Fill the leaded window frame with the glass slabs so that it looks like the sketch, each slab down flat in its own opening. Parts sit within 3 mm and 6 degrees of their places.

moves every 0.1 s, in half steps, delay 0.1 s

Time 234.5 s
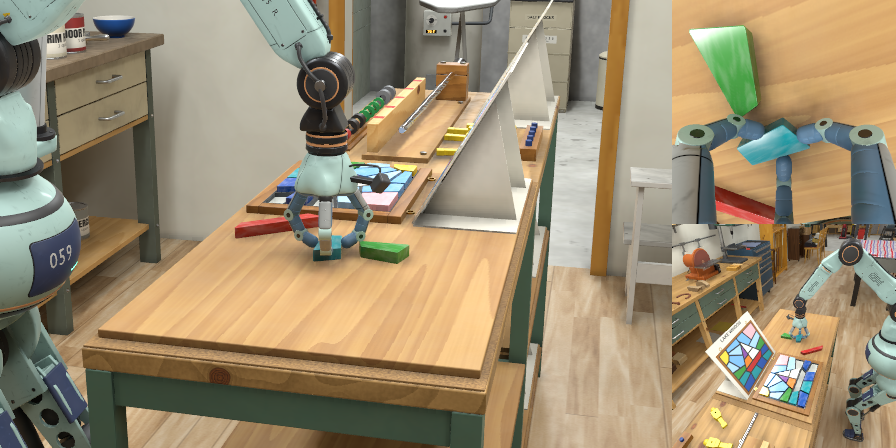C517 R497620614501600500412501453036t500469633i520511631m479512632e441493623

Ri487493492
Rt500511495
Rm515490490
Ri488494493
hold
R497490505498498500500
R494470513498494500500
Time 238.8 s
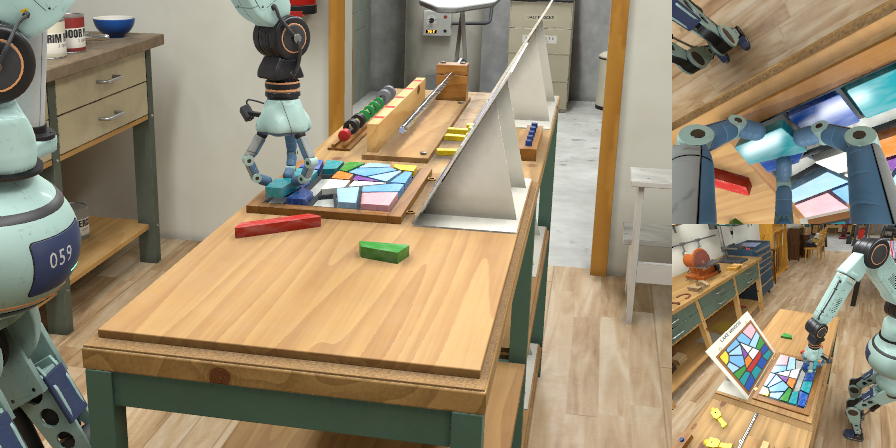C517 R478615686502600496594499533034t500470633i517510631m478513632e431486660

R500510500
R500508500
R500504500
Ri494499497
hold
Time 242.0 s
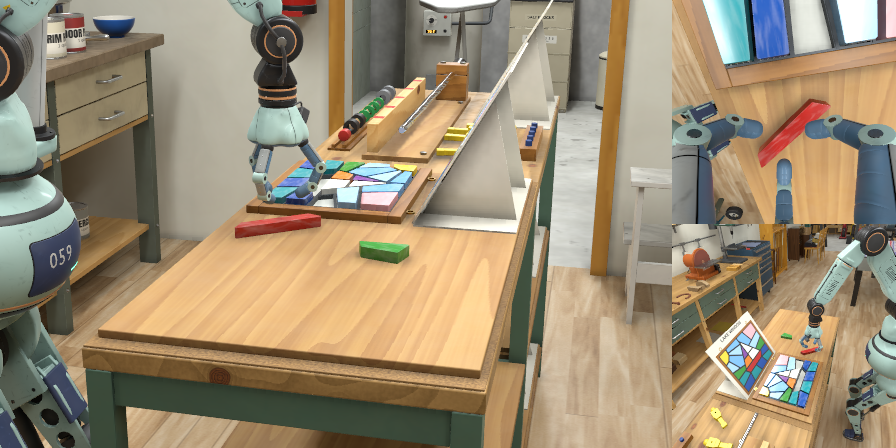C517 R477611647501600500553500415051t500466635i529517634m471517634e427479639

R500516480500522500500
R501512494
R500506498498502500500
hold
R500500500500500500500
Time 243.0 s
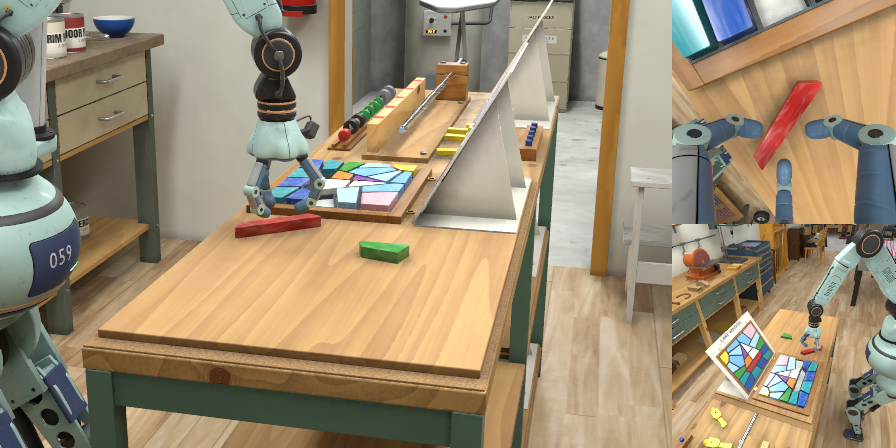C517 R477616644501600500544500410051t500466635i529517634m471517634e430482638

R500528500
R500520500
hold
R500502500
hold
hold
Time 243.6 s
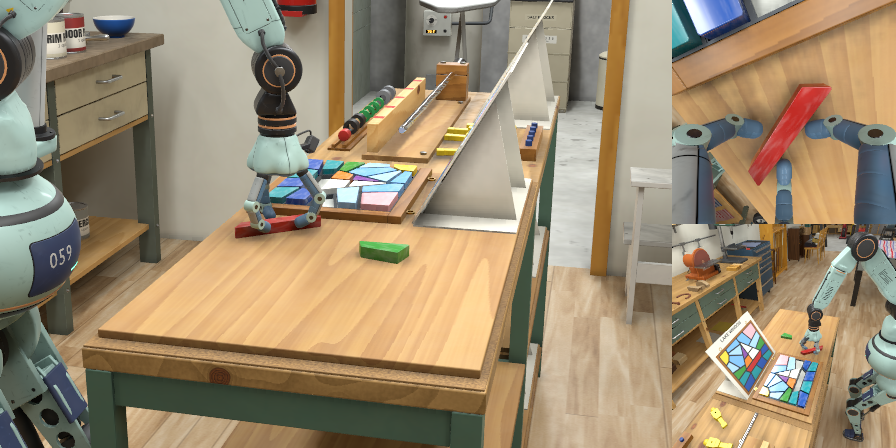C517 R477621644501600500544500410051t500466635i529517634m471517634e433484638

hold
Rt500505498i496498498m504497498
hold
Ri496498499
Ri496497500m505497500
Ri496497500
Rt500496501i496497500m504498500
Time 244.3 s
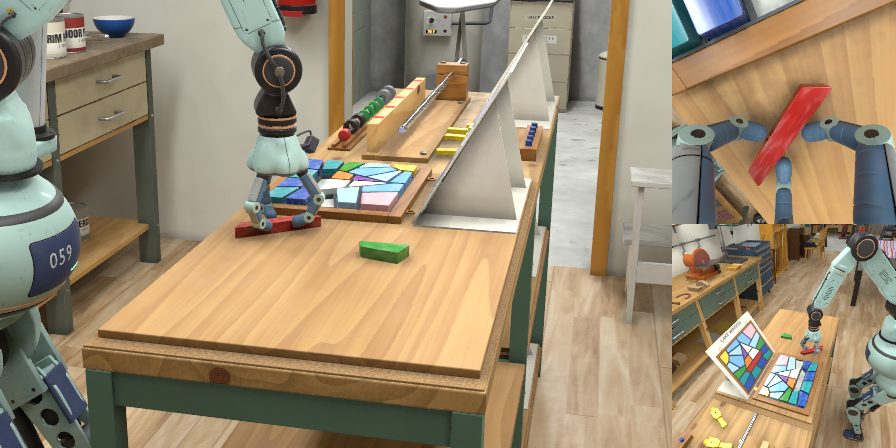C517 R477621644501600500544500410040t500471633i524514633m476514633e433484638

Ri495497500m500501500
Rm499501500
Ri495497500
Rt500502499i498499498m504497498
Rt500507497i493496495m510494495
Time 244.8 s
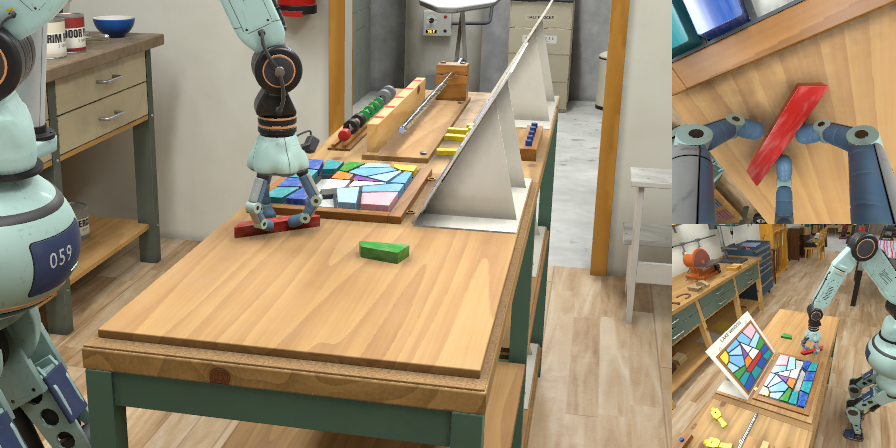C517 R477621644501600500544500410037t500467634i518510633m477514633e433484638

Rt500512495i488493491m515491491
Rt500513494i486491490m516491490
Rt500512494i488492492m512492493
Rt500514494i491491495m508492496
Rt500515493i494491496m504491498
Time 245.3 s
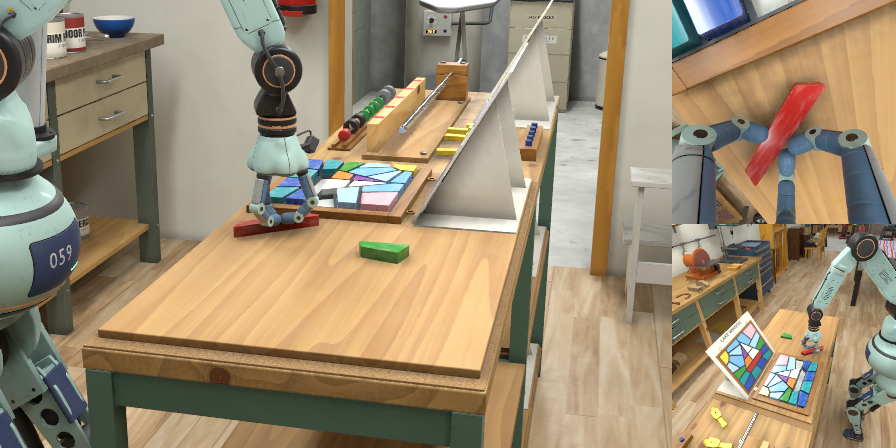C517 R477620644501600500544500410016t500473632i507508627m493508626e433484638

Ri495490495
Rt500515492i495489494m504490496
hold
R501492504
R504472509i496488494m503489496
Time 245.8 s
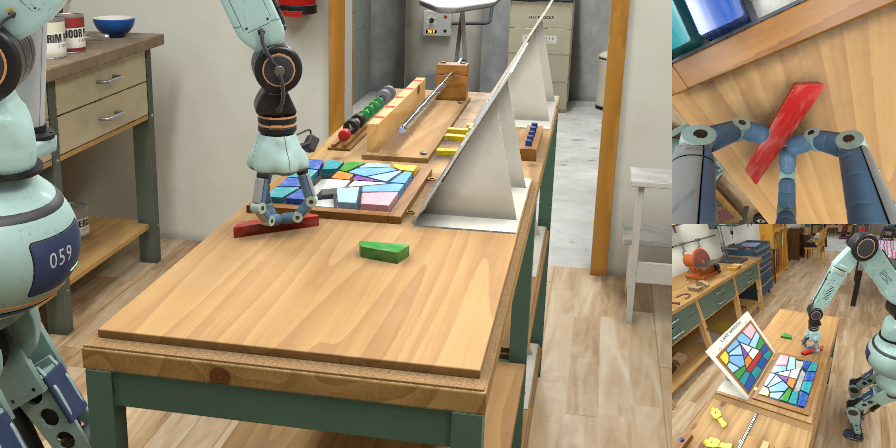C517 R477620645501600500544500410015t500474633i506508629m493508628e433484638

R511456533500490500500t500516490
R519450566500476500500t500515491i493493493m507494494
R529454594500462500500
R535466613500450500500
R536480619500446500500
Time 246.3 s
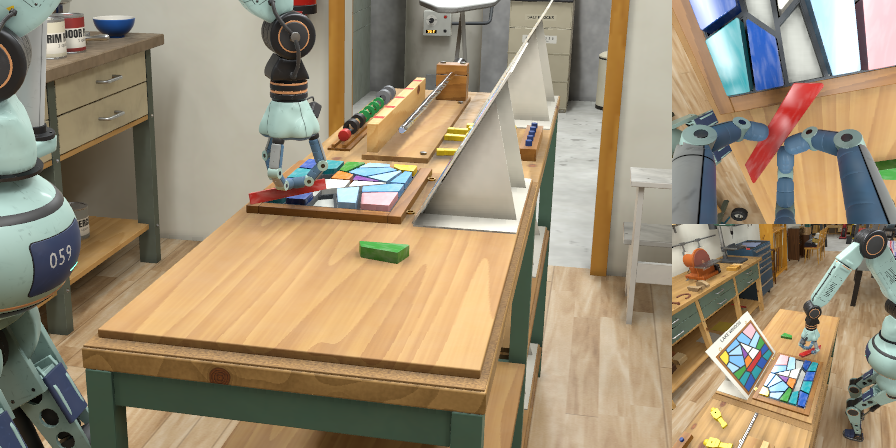C517 R483608664501600500566499425014t500473634i506506628m493506627e429481646

R536486621500444500500
R536492621502444500500
R534500618502448500500
R530512602502456500500
R524524579502468500500
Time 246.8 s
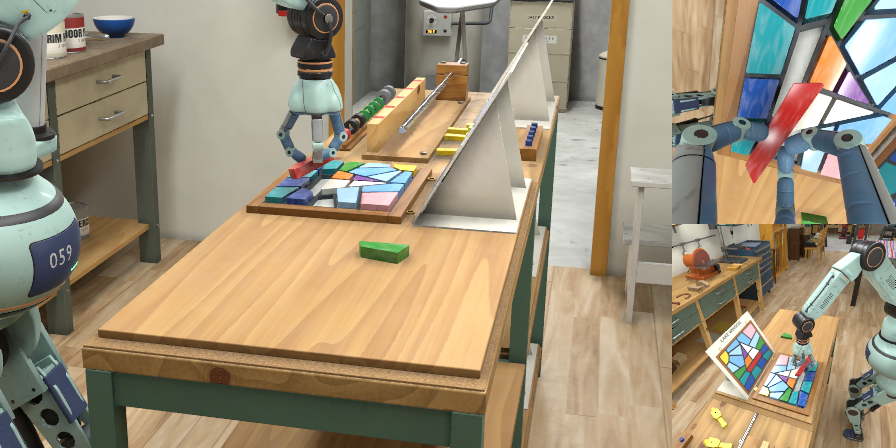C517 R492607696501600499594499465014t500473634i506506628m493506627e434490662

R516528552502480500500
R509524525502490500500
R504516507
R500508502
R500502500
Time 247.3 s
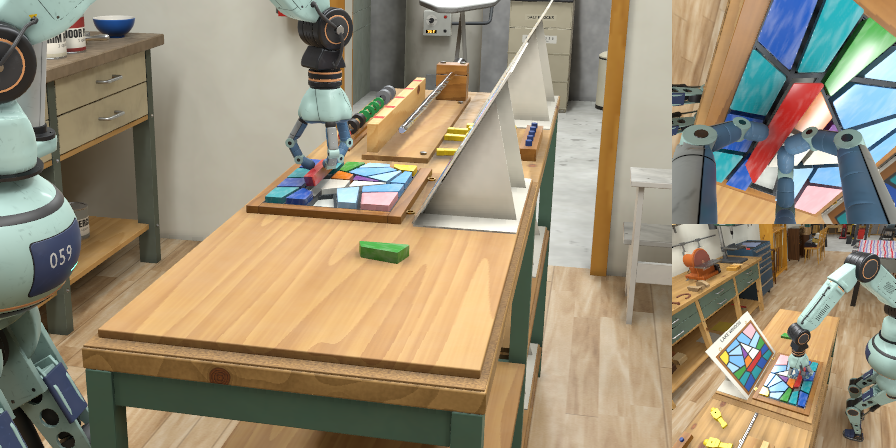C517 R495612703501600500597499474014t500473634i506506628m493506627e438496667

hold
hold
hold
R500502500501498504500
R502506500500496510500
R504510499501496514500
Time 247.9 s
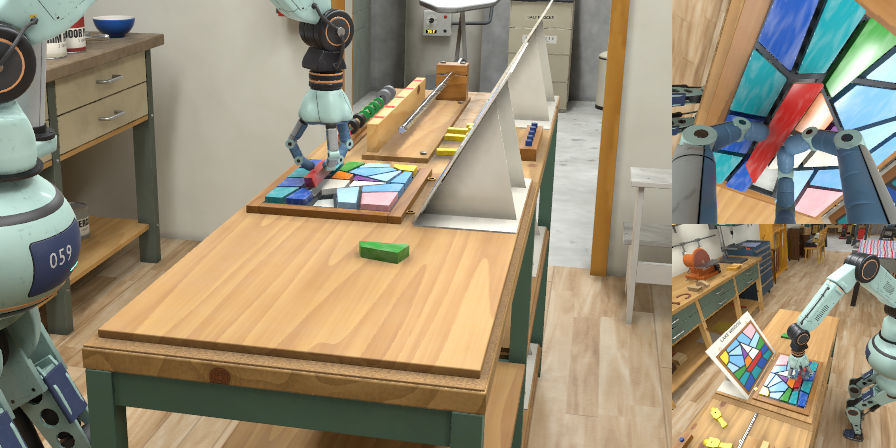C517 R495613703497600500597503476014t500473634i506506628m493506627e439498667

R504510499502500510500
R502510498
R500508498500500500500
R500508500
R500508500
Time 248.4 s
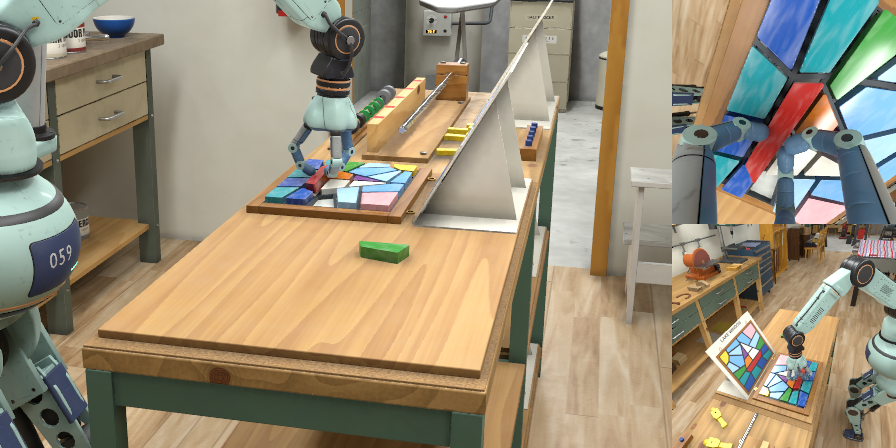C517 R495616703493600501597507476014t500473634i506506628m493506627e442501667

R500506500
hold
R500502500
hold
hold
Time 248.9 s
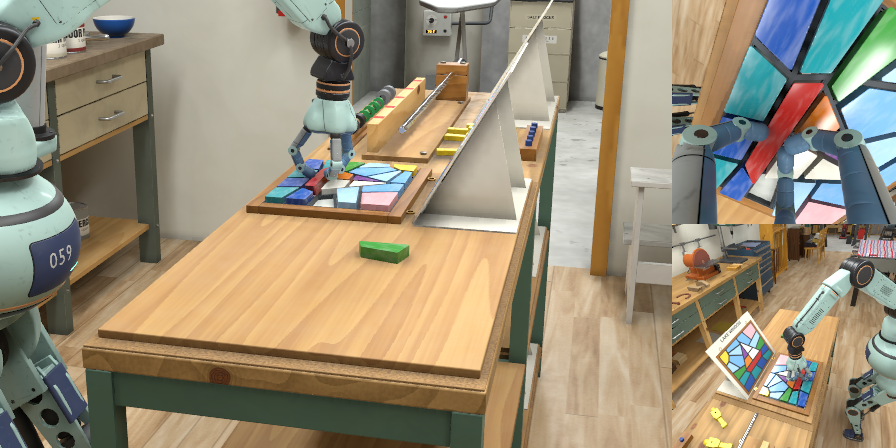C517 R495617703493600501597507476013t500473635i506506627m493506627e442501667

R500502500499500494500
R500502500498500488500
R500500500
hold
hold
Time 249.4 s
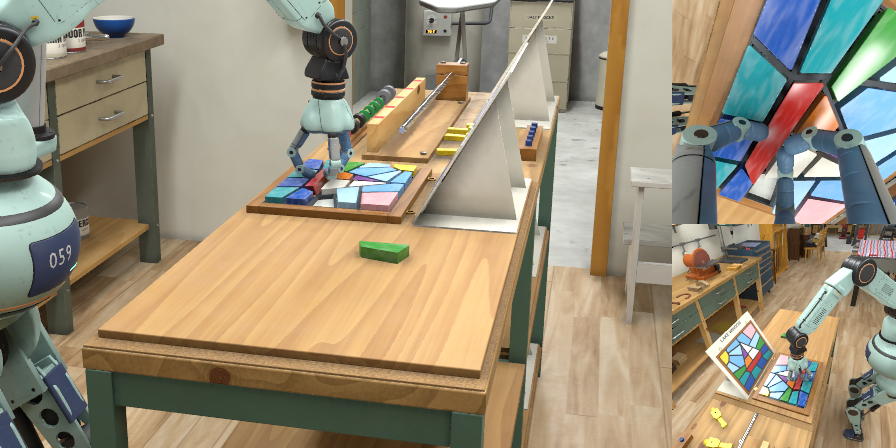C517 R495617703498600500597502476013t500473635i506506627m493506627e440499668

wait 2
Rt500513491i495495496m504496497
Rt500507494i504500500m495501501
R500498500t500500497i515507504m485507505
R500496500t500497499i519509506m481509506
R500490500t500496500i519509505m481509505
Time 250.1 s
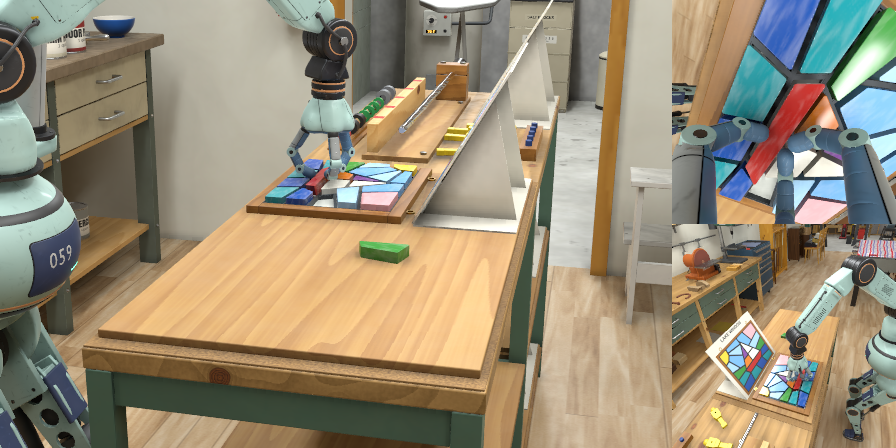C517 R495616703498600500597502476029t500473632i517511630m483511631e440499668

R500484500i510505502m491505502
R500480500t500499500i503501501m497501501
R500478500
R500484502i499499500
R500490502
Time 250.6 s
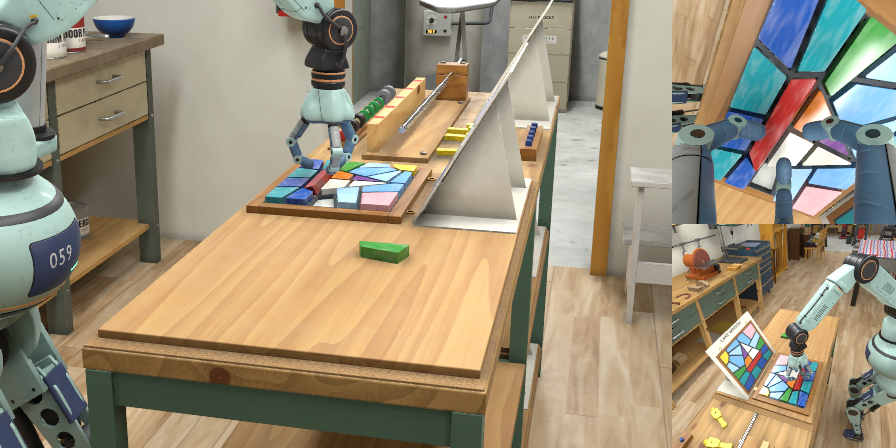C517 R495611703498600500597502476044t500470633i526515633m474515633e439497667

hold
hold
hold
R505500503t500496504i510506510m491506510
R508500511t500486512i514508512m487508512
R509498516t500481513m487508510
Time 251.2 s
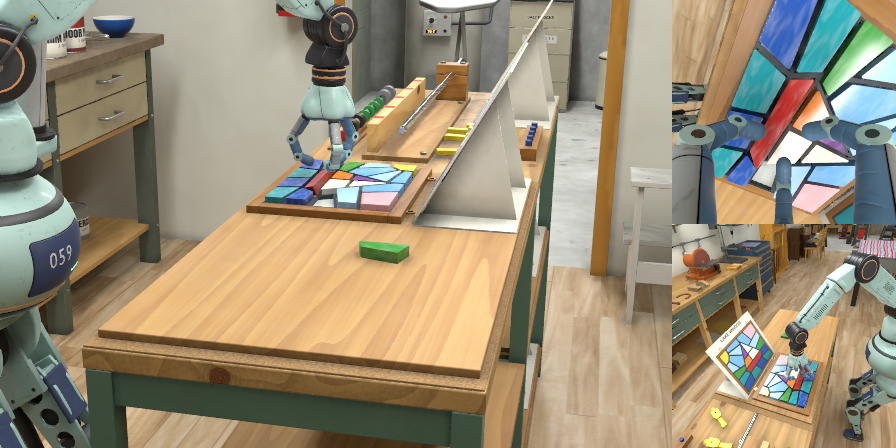C517 R496611704498600500597502476053t500467635i531518638m469518639e439497667

R512496520i509506506m490505506
R515496524i505503503
R516498527m497502501
R518498529
R518496529
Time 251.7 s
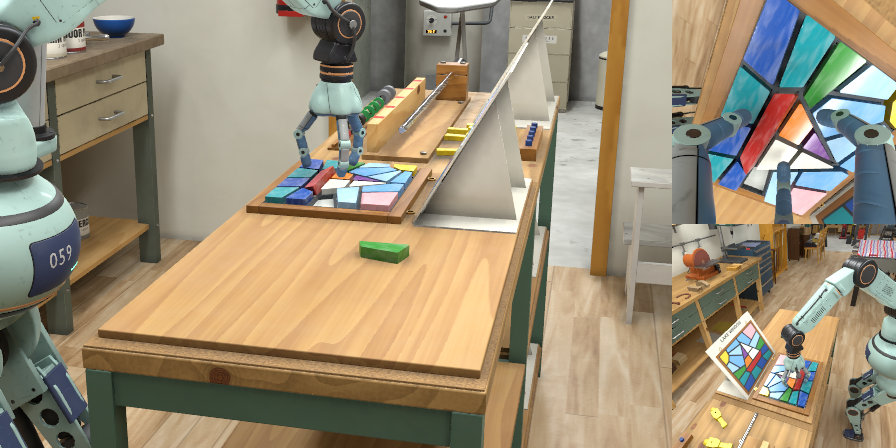C517 R500610710498600500597502476083t500450647i543525647m457525647e441502671

R516496527
R515496524
R512496520
R510498518
R509500515
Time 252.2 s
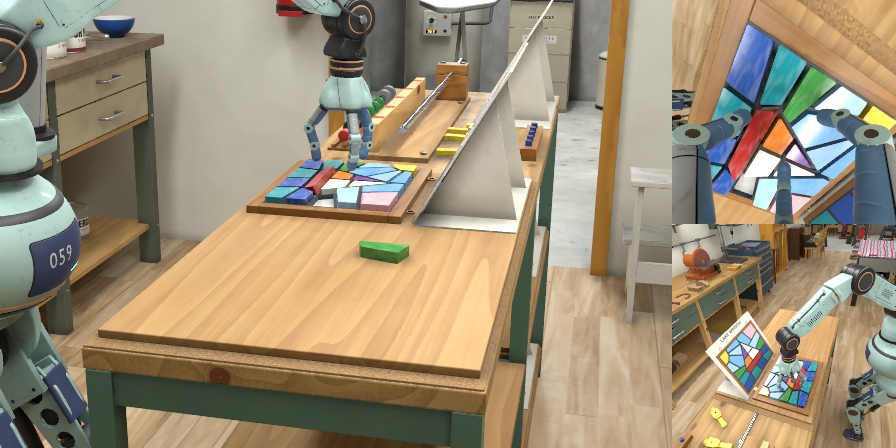C517 R504609717498600500597502476084t500450647i543525647m457525646e442506674

R508498511
hold
R503502504
R500510502
R500516502
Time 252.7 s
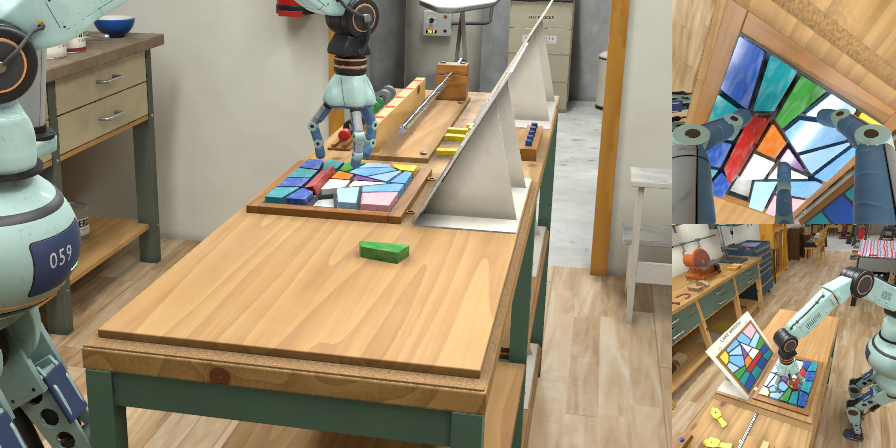C517 R505609719498600500597502476084t500450647i543525647m457525646e443508675

R500512500
hold
hold
hold
hold
R500504500
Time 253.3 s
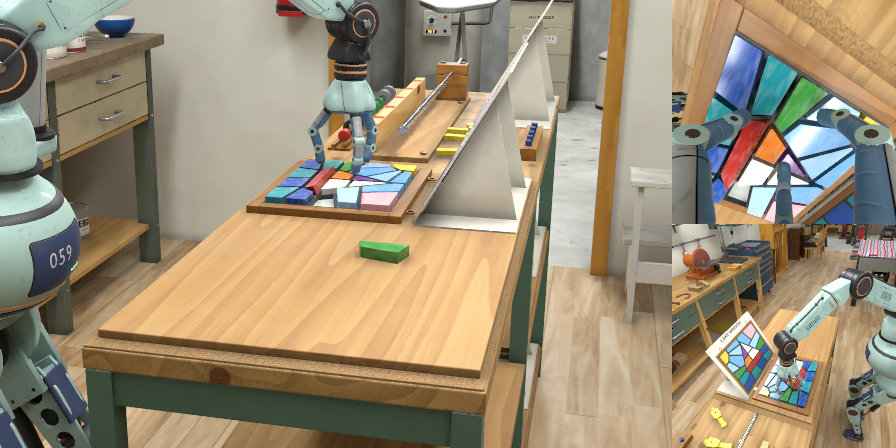C517 R505611719498600500597502476084t500450647i543525647m457525646e443509676

R500508500
R500508500
R502506500
R501502496
R501500494
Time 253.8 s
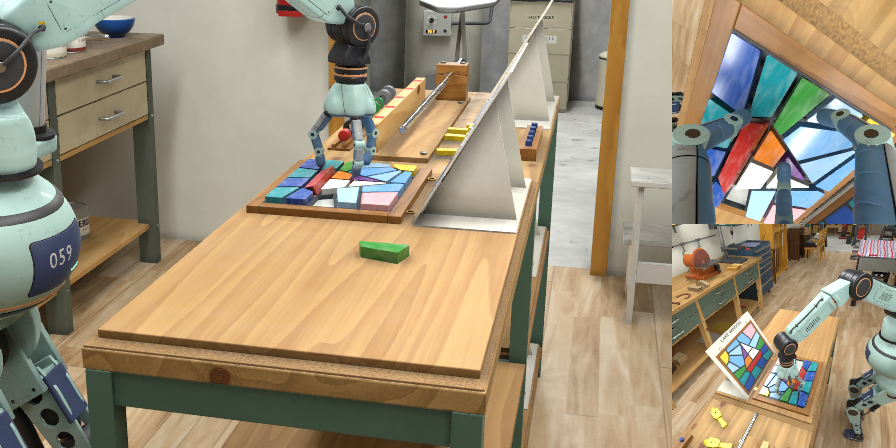C517 R505612718498600500597502476084t500450647i543525647m457525646e443510676

R502500491
R502500491
hold
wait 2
R500500502
R501496504
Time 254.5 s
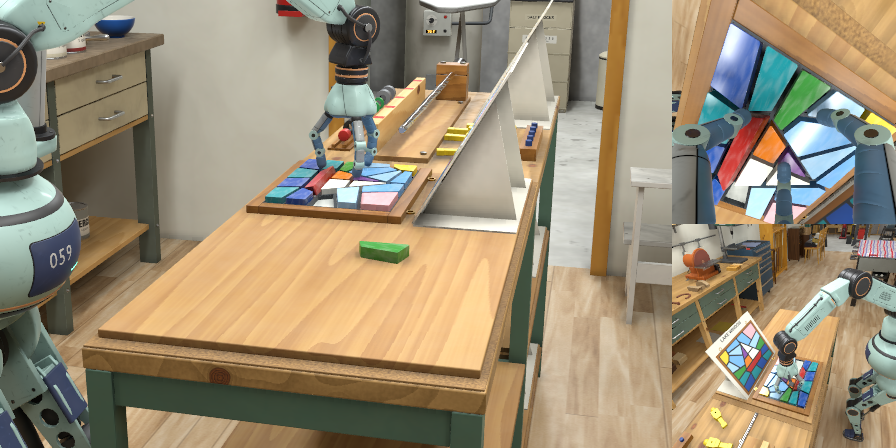C517 R506612717498600500597502476084t500450647i543525647m457525646e444509675

R498488502
R500482502
R500484500
R500488500
hold
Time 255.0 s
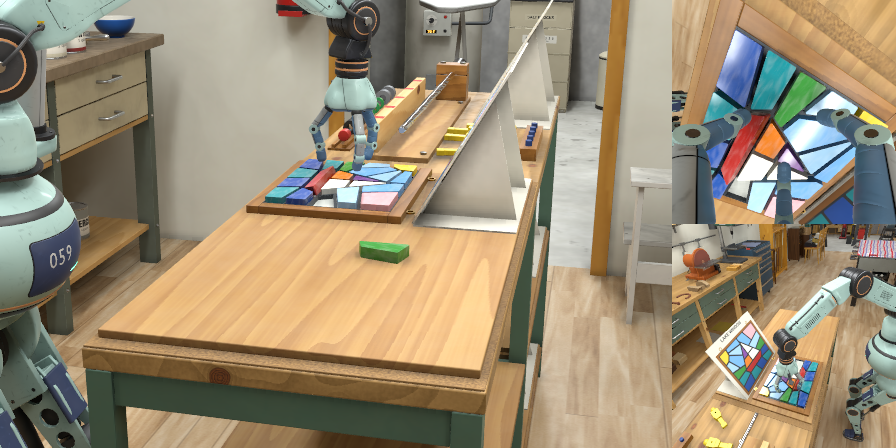C517 R506609717498600500597502476084t500450647i543525647m457525646e443508675

R500498500
hold
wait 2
R504502479500496500500t500510495i490494492m510494493
R507502452500492500500t500512493
R509500423500486500500t500512492i489494490m511494491
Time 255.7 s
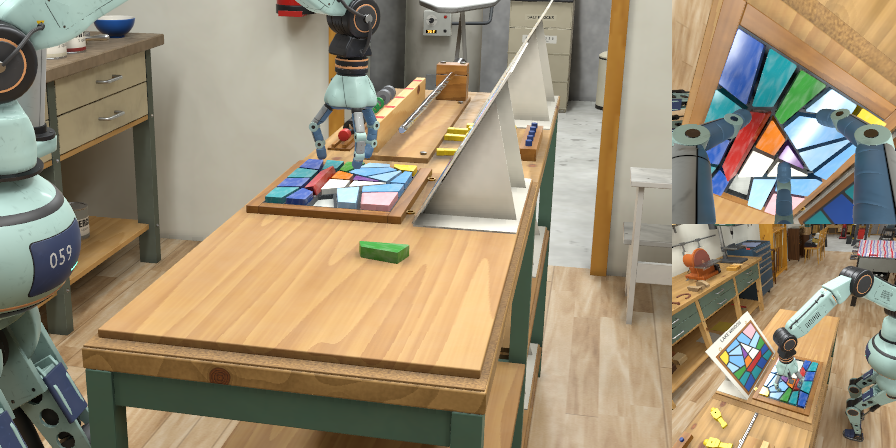C517 R506609714498600500598502478071t500456644i537521643m462522643e443506672

R513498402500480498500t500507493m505497494
R515494389500474500500i495498494m504497494
R517490378500470500500i497498496m503498495
R519486378500468500500t500501498
R517484378500468500500t500502498
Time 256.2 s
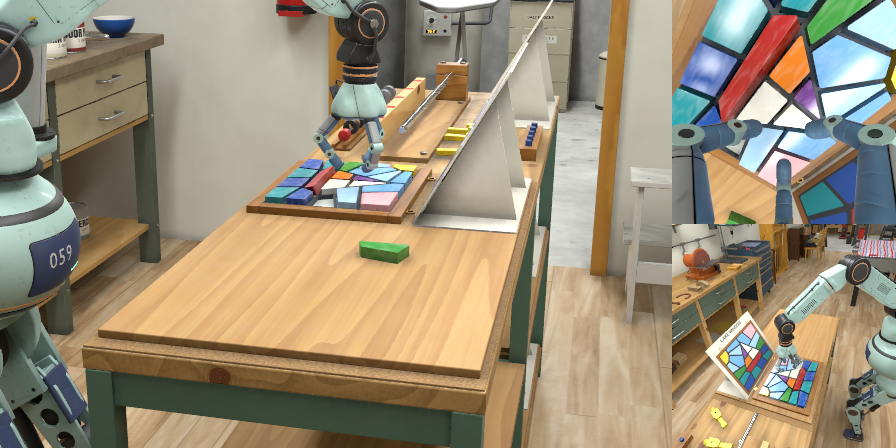C517 R510607686499600500600501500050t500466636i528516633m472516633e444498656

R517484378500468498500t500503497
R516484376500466498500t500501502i497498499m504498499
R516488376500466498500t500499501i500501500m501500500
R516496376498466500500t500500499i500501500
R517506378498466500500i501501500
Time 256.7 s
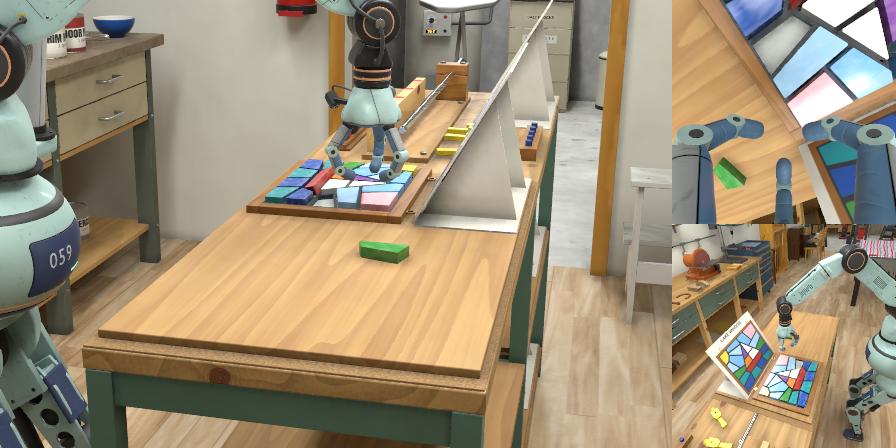C517 R515604652500600501595499531046t500467635i526515632m474515632e443494640

R517514380498468498500t500501498
R516522385500472498500m499500500
R514528393500476500500
R513528410498480500500
R509526431498486498500
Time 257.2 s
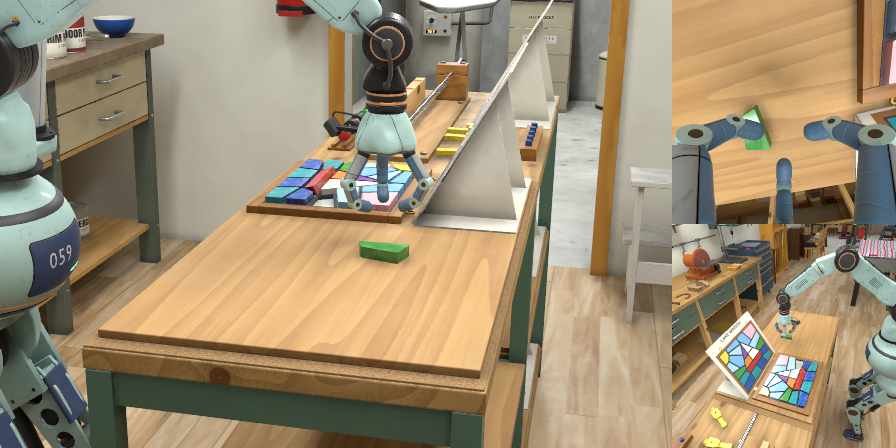C517 R519609621500600500583500556047t500468633i527516632m473515632e447500626

R506522456498492498500
R504514477498496498500
R502508491
R500504498500500500500
hold
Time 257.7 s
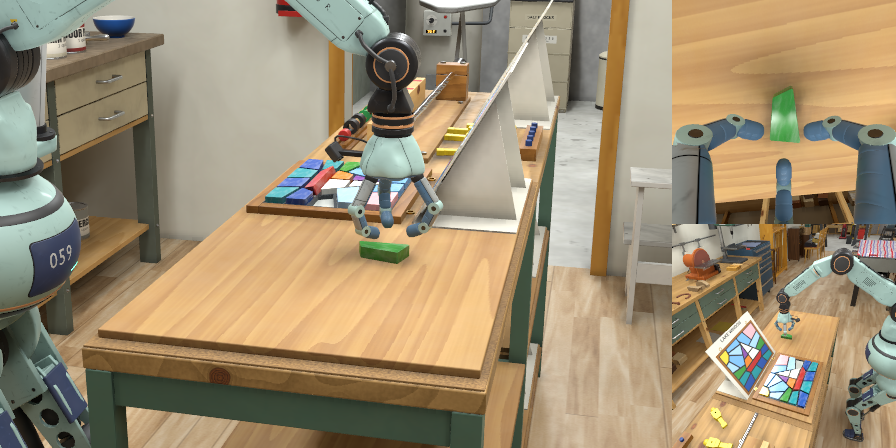C517 R520613612501600499580500561047t500468633i527516632m473515632e449503623

hold
hold
R500512500500498500500
R500524500
R500528500
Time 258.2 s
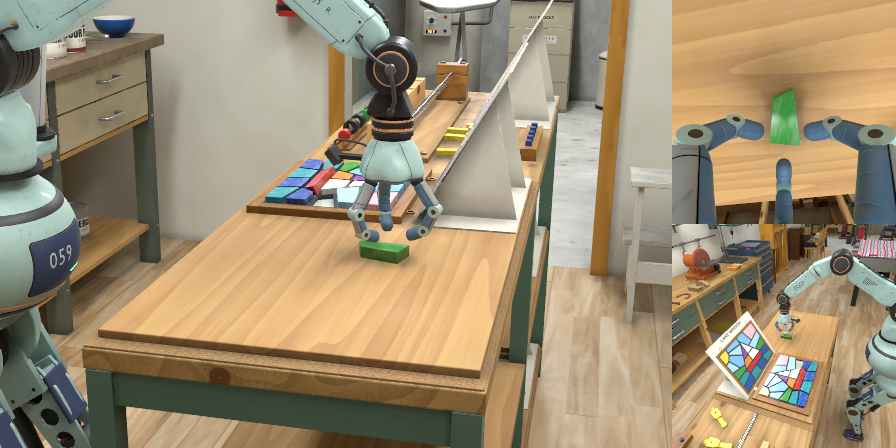C517 R520616612501600499579500561047t500468633i527516632m473515632e449504623

R500524500
R500518500
R500510500
hold
hold
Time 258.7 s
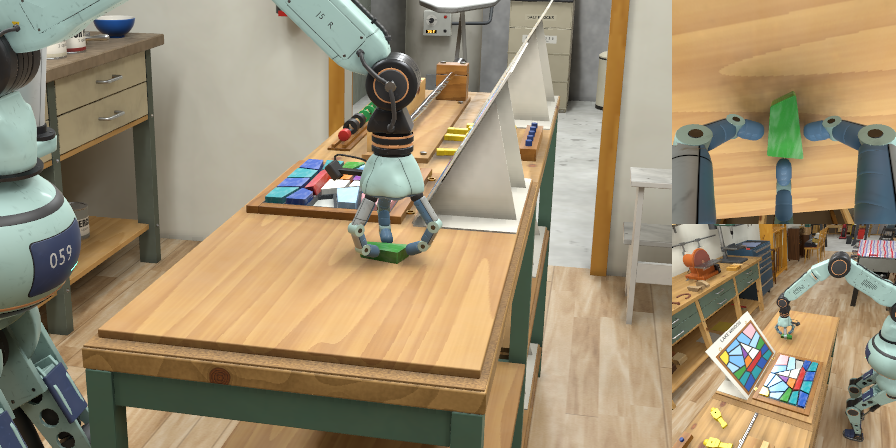C517 R520620612501600499579500561047t500468633i527516632m473515632e451507623

hold
Rt500504500i496497500m504498500
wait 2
Rt500506500i496498500m504498500
Rt500506500i501500500m504498500
Rt500502500i501500500m500500501
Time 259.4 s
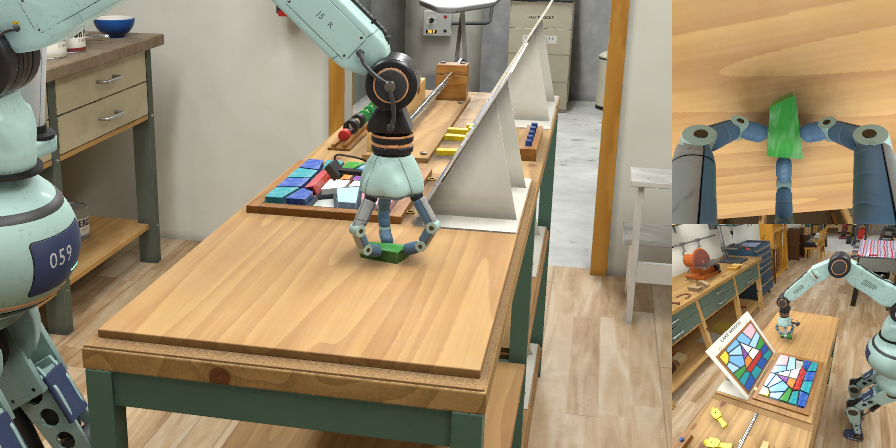C517 R520620612501600499579500561037t500474633i523513633m477513632e451506623

Rt500503498i494496497m505497497
Rt500507495i487493493m510493493
hold
Rm509495495
Ri489493494m510495495
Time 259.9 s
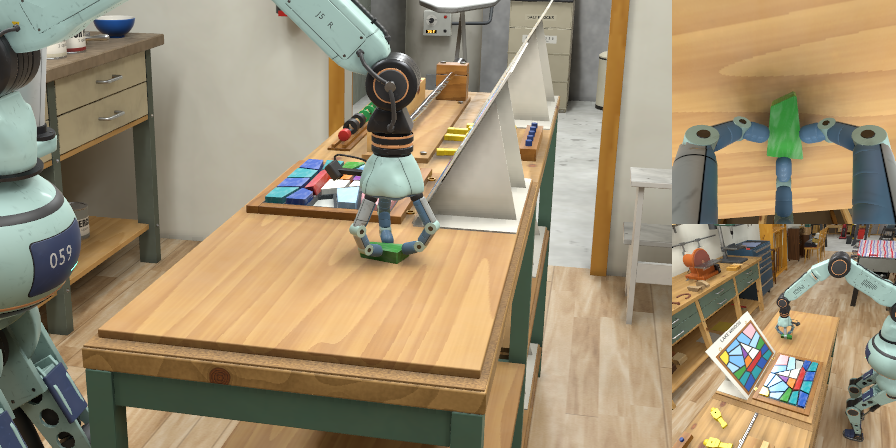C517 R520620612501600500579500561035t500474633i522514632m478512632e451507623

Ri489492494
Rt500508495
Ri488492493m511495494
Rt500509495
R499490504m511494494
R494470511500502500500i487491492
R486454533500514500500m512494494
